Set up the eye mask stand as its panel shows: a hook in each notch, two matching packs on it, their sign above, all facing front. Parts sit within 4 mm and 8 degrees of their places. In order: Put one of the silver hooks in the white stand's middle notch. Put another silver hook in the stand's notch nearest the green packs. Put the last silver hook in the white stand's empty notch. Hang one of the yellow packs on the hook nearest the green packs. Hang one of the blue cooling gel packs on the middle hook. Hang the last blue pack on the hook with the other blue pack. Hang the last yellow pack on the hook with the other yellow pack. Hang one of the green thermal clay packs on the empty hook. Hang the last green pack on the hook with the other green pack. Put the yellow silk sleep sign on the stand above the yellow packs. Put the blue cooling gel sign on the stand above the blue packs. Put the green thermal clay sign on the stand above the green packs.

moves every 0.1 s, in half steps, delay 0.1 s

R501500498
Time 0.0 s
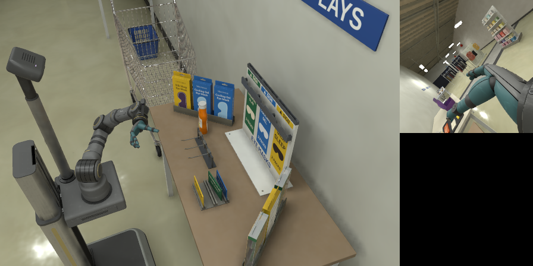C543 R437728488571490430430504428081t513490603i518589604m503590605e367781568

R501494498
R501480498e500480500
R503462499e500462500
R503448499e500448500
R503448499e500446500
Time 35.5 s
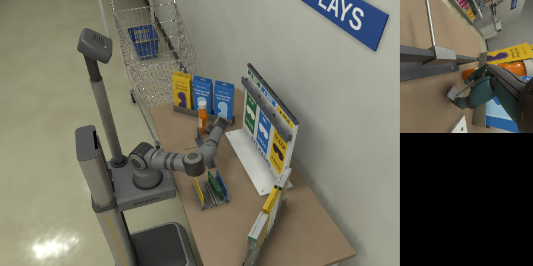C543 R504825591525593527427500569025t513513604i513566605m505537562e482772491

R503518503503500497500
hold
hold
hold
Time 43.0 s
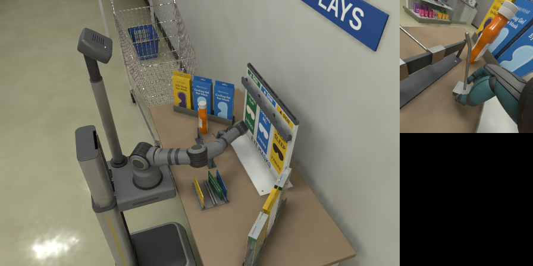C543 R514828578474596488461501592014t513520605i513557606m506537554e486773504

R540508437493538527500
R544510430493538527500e498536475
R544510428495538526500e496536474
R545512426495538526500e496534479
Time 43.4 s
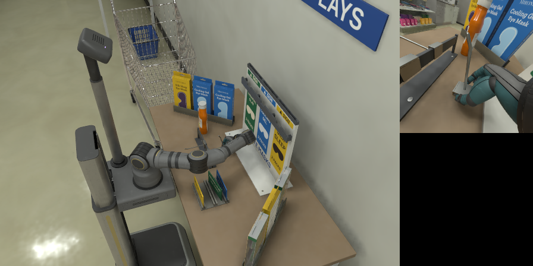C543 R520829568457590491481500598014t513520605i513557606m506537554e486778500

R543512425497538527500e496530483
R542510429498536525500e498526488
R534508441499530522500e499522493
R525506457500522515500e498522495
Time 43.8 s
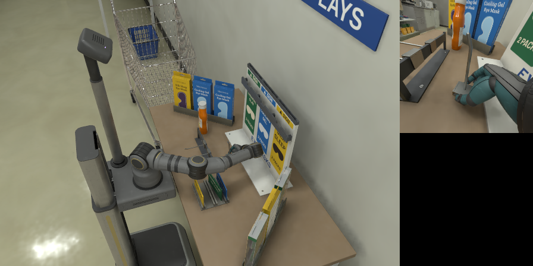C543 R527831556443582500502501600014t513520605i513557606m506537554e485784497

R516502474
hold
hold
hold
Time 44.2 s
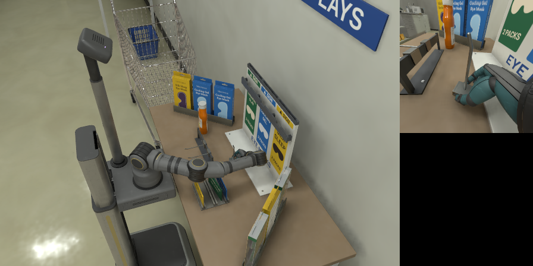C543 R530832551438578506512501599014t513520605i513557606m506537554e485786496

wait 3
R500502504502496496500
R500504509501494492500
R502508510500492489500
R503510508500494491500
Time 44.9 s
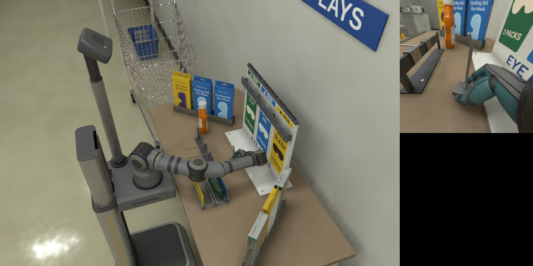C543 R530832551439579505510501599014t513520605i513557606m506537554e485787496

R502510505501496494500
Rt501505499i500495499
Rt500502500i500498500
R500498500t500499500i500501500
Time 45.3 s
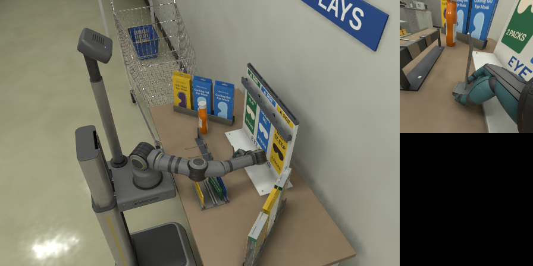C543 R530834552442582504507500600014t513520605i513557606m506537554e485787497

Rt500499500
Rt500498500i500502500
Rt500498500i500503500
Rt500494500i500507500m500500501
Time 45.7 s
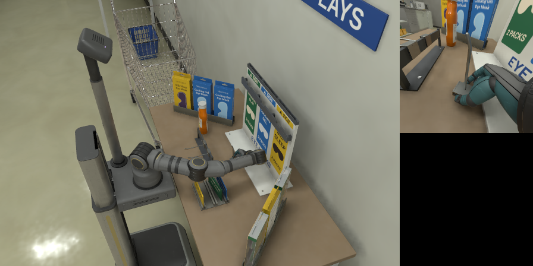C543 R530834552443582504507500600017t513519605i513559606m506537554e485787497

Rt500492500i500508500m500499504
Rt500494500m500499506
Rm500500505
Rm500500504
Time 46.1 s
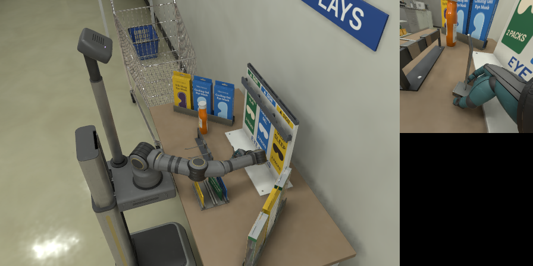C543 R530833552443582504507500600027t513512605i513566606m506536557e485787497

Rm500501503
hold
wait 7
R500498500
R504490500
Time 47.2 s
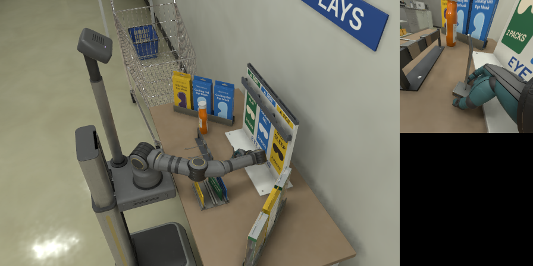C543 R530833552443582504507500600029t513511605i513567606m506537562e485787497

R512478498
R520460498500500496500
R525442498500500491500
R523422497499500478500
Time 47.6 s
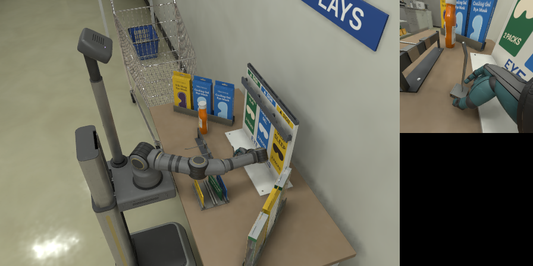C543 R532830552443582504507500600029t513511605i513567606m506537562e486785499

R516406498498500464500
R512398498498500455500
R505394498497500451500
R497402501496500448500
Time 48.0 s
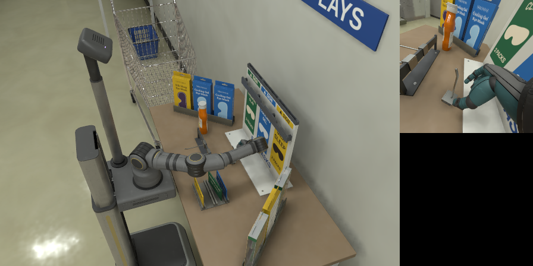C543 R536815552460592503507500600029t513511605i513567606m506537562e484777495

R482414501496500448500
R455438502496500448500
R431464503498500449500
R417492505498500449500e414460411
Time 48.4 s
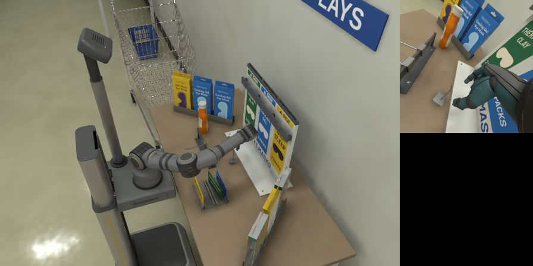C543 R533802552488599500508500600029t513511605i513567606m506537562e477765484

R417518505497500451500
R437550505497498453500
R461576505497498453500
R481594503498498455500
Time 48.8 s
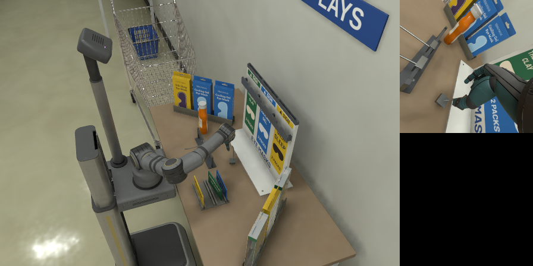C543 R523806552517599498508500600029t513511605i513567606m506537562e463758471

R495596502498498460500
R502588501500498465500
R506576501499498471500
R506560501499500478500
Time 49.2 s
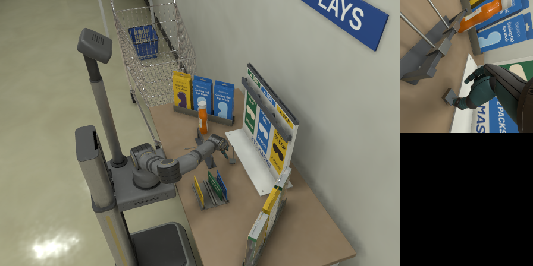C543 R522821553538592497507500600029t513511605i513567606m506537562e459756468

R506546501498500484500
R504528500
hold
R503504499501500498500
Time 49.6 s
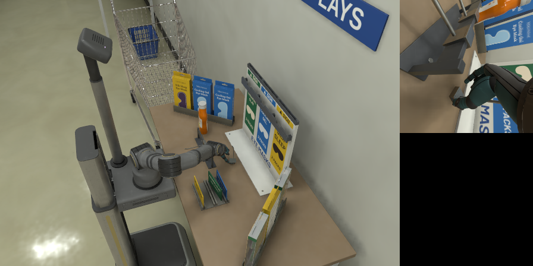C543 R523828553546589497507500600029t513511605i513567606m506537562e459751472

hold
hold
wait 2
R504506500
R509514500500498500500
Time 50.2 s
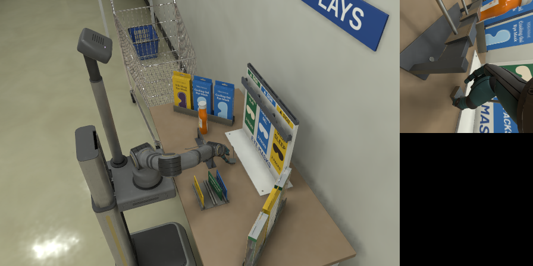C543 R524828553547588497507500600029t513511605i513567606m506537562e459751472

R513522499
R515526500
R513524499
R511518500e513516501
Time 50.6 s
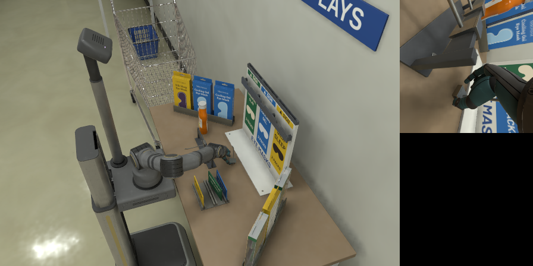C543 R525831553547588497506500600029t513511605i513567606m506537562e461753472

hold
hold
R502502501
Rt500503500i500497500
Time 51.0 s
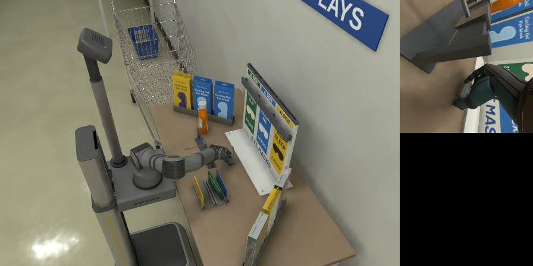C543 R527833553547588497506500600029t513511605i513567606m506537562e463755473

Rt500505500i500495500
Ri500495500
Rt500505500i500494500
Rt500505500i500493500
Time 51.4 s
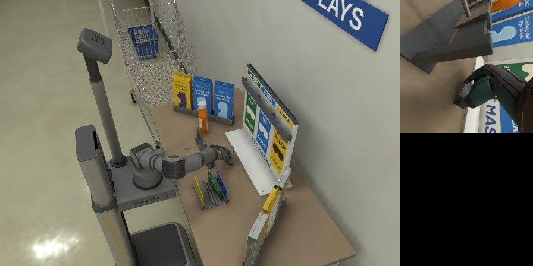C543 R527834553547588497506500600023t512514605i513563606m506537562e463755473

Rt500505500i500493500
Rt500505500i500493500
Rt500505500i500493500
Rt501505499i501494498
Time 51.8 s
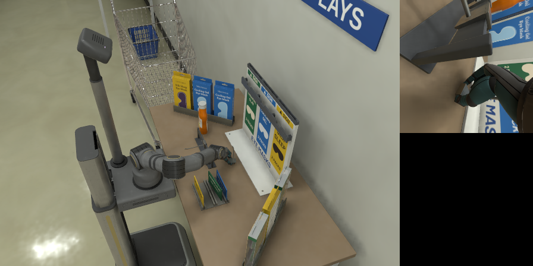C543 R527834553547588497506500600016t512518605i512557606m506537562e463755473

Rt501511497i502488496m500500498
Rt502517495i503483494m500500497
Rt502513497i502489497
Rt501508498i501494498m500500497
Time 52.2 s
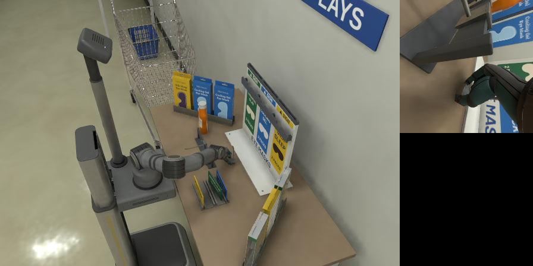C543 R527834553547588497506500600014t512519604i513555605m506537560e463755473

Rm500500497
hold
Rt501507499m500500497
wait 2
Rm500500498
hold
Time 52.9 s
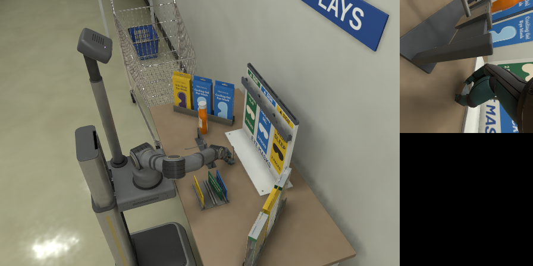C543 R527834553547588497506500600015t513519604i513556605m506537555e463755473

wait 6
R506490501497496501500
R510476502493488501500
R518456508488478503500
R521442511481466503500
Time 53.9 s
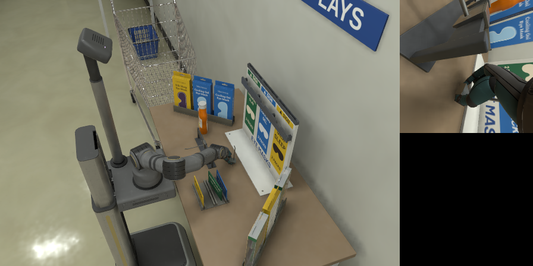C543 R527832553547588497504501600015t513519604i513556605m506537554e463757472

R519442511480460506500
R512450507477456508500t500508498i501492498
R506464502478456510500t500510498i501490498
R500474500476456509500t500512497i501489497m500501499
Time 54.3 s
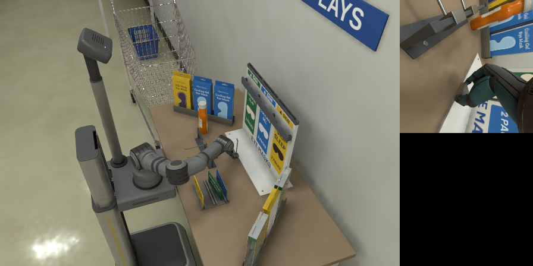C543 R530824554545589496484512598015t513519604i513556605m506537554e467763472

R497482497476456509500t501513497i502487497
R495486496474456509500t501515496i502486496
R494486498475456507500t501516496i502484495
R494486498476456505500
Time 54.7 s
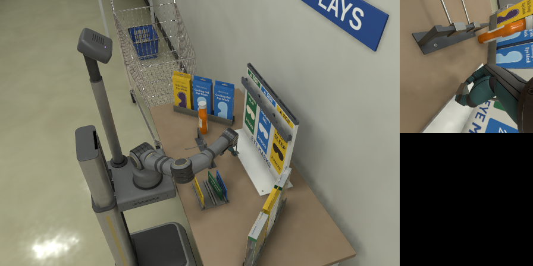C543 R530820554541591495460523589014t513520604i513555605m506538553e471764477

R494486498475458502500i503484495
R493488495473458501500
R493486497474458500500
R493486497474456500500t501513497i502487496
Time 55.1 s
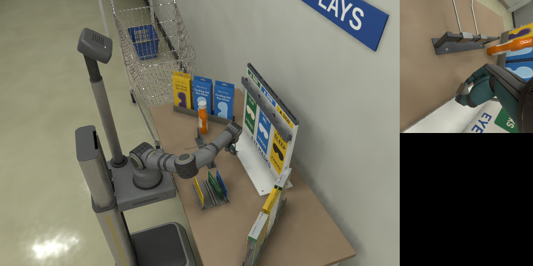C543 R529818553541591492440533572014t512520604i513555605m506538553e475763482

R494484498475456498500t501508499i501492498
R497482497475456498500t501507499i500494499
R497478497476456496500
R500476496476456496500
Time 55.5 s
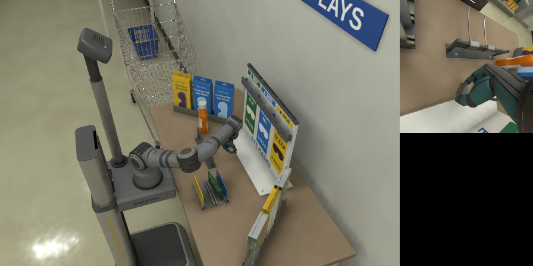C543 R528816553544589490425543550015t512519604i513555605m506538553e477760488

R502474496476456494500
R503472497476456494500e507488529
R503470497476456494500
R506466496476456494500
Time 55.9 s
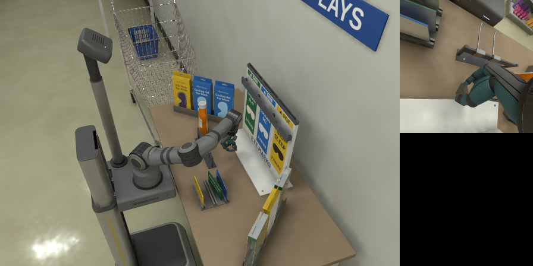C543 R528812552549587490417550524015t513520604i513556606m506538553e479758493

R508464497479456493500
R510462498479456493500
R512458498479456493500
R512456497477456492500
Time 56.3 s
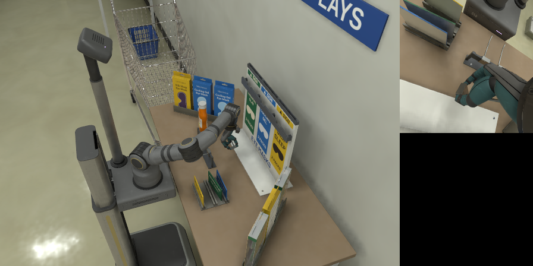C543 R529806552554584492416554496015t513520604i513556606m506538553e479755498

R514452497477454492500
R517450496478456490500
R518446499478456490500e483462525
R519446497478456490500e480462522
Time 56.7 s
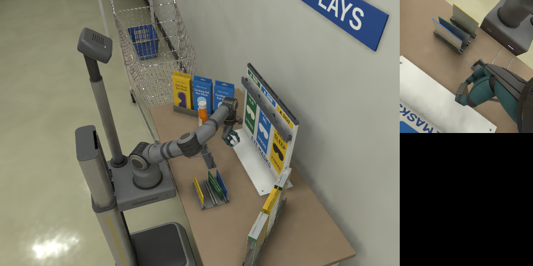C543 R532799552559581496423555469015t513520604i513556606m506538553e478751502

R520444498479456489500
R520442498479456489500e475462517
R522440499478456486500e471458516
R522436499478456486500
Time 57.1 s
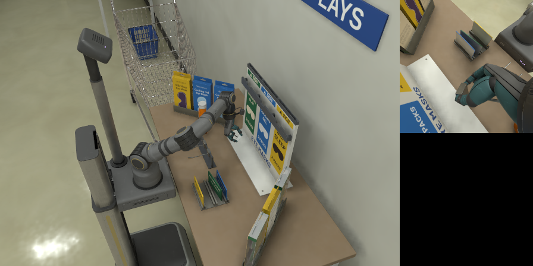C543 R535790552564577502437554445015t513520604i513556606m506538553e475745505

R522434501478456486500
R520434500477456488500
R522432501477458488500
R522428501477458488500
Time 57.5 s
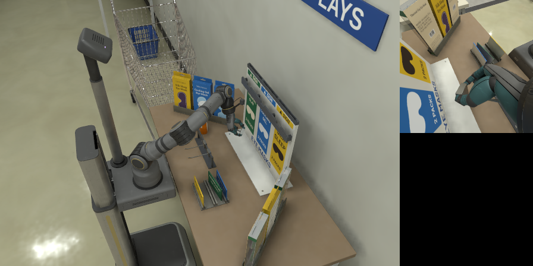C543 R538781552568573508454551427015t513520604i513556606m506538553e470739507

R521424502475458487500
R521420502474460484500
R520418504471462485500t501508498i502490497
R520416504470464485500t501510498i502489497
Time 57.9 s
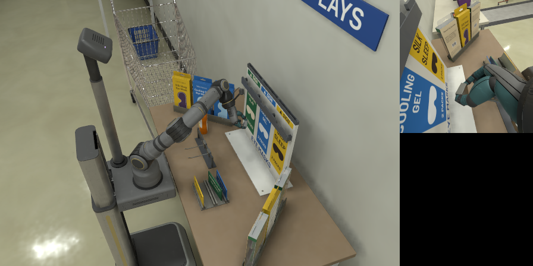C543 R542768553570570516480541411015t513520604i513556606m506538553e467736507

R521414507468464484500t501512497i502487496
R521412507469466482500t501514497i501487496
R525412509469466480500t501516496i502485495
R529412508470466478500
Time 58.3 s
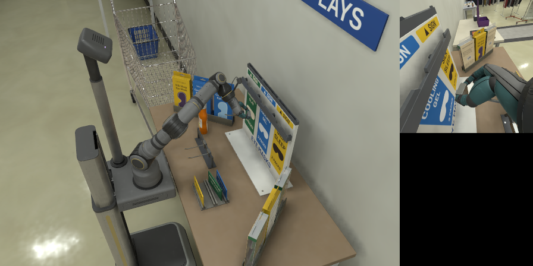C543 R546754554572566518502525403014t512520604i513555605m506538553e463732509

R538416508473466477500
R545424506476468479500i502485495
R544442504484474482500
R538460503488480486500
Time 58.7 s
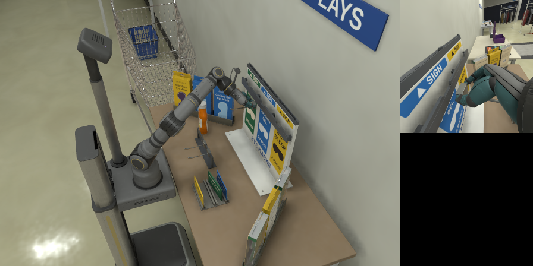C543 R551740555576561522522508403014t512520604i513555605m506538553e461730511

hold
hold
R504496500
Re506506496
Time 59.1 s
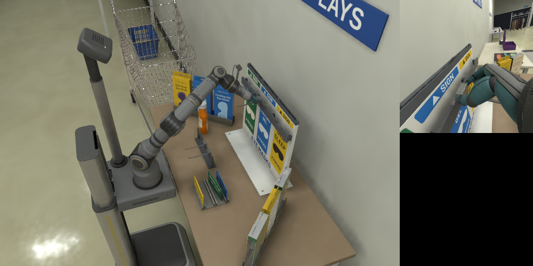C543 R556735556577558526531502405014t512520604i513554605m506538553e461730511

Rt502511497i502490497
Rt501506499i501494499
Rt501507499
hold
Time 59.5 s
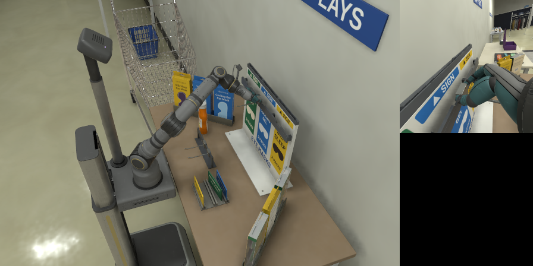C543 R556735556577558526531502405014t513519604i513555605m506538553e462731510

hold
hold
R508500501498500504500
R514502504497502507500
R523506508495502511500
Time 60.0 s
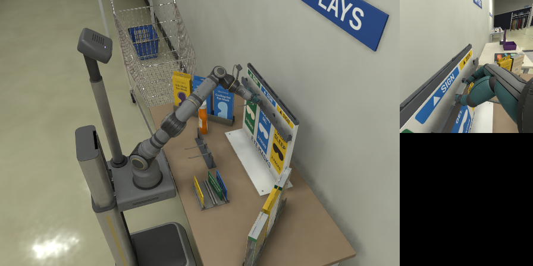C543 R556735556577558526531502405015t513519604i513556606m506538553e462731511

R524512510494504513500
R520516509
R513518506495502507500
hold
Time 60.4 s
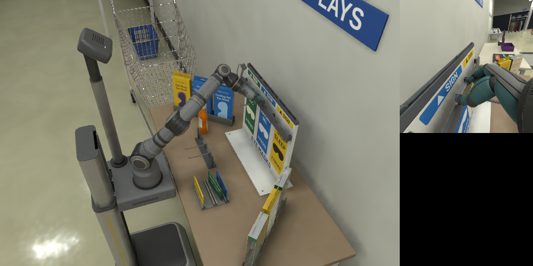C543 R559737557574563523529501404015t513519604i513556606m506538553e466734516

R503506499
R501502498
hold
hold
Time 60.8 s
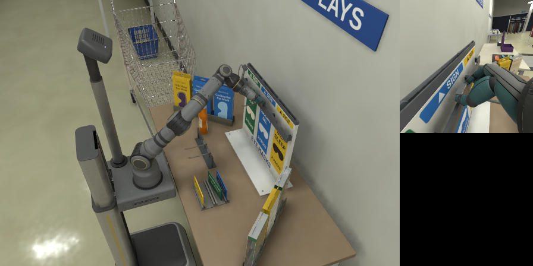C543 R560738558573565522529500404015t513519604i513556606m506538553e467735517

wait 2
R500500500502500496500
R502504501502502494500
R502506501502502494500
R503508499
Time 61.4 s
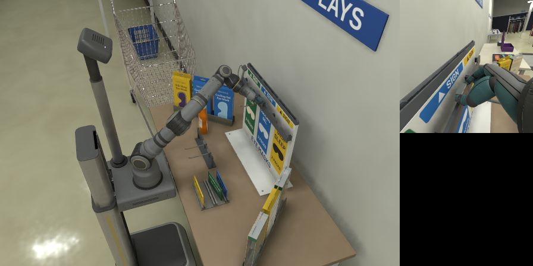C543 R560739558574563522528500404015t513519604i513556606m506538553e467735516

R503510499501500498500
R501510498
R500510500
R500508500
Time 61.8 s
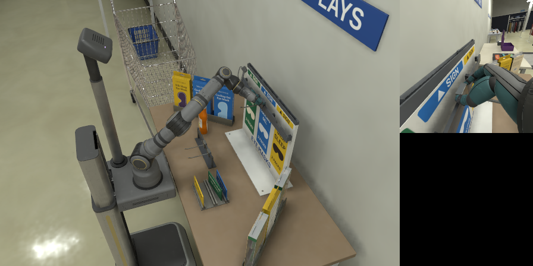C543 R561740558575562522528500404015t513520604i513556606m506538553e467735515

hold
Rt499508498i501490497
Rt499510498i502489497
Rt499511497i502487496
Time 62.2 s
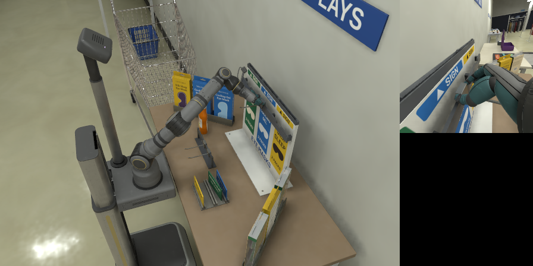C543 R560741558575562522528500404014t514520604i513556605m506538553e467735515

Rt499513497i502486496
Rt499514496i502484495
Rt498515496
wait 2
Rt499507499i501492498
R501500498t501500500i500499500
Rt500499500i500501500
Rt500498500i500502500
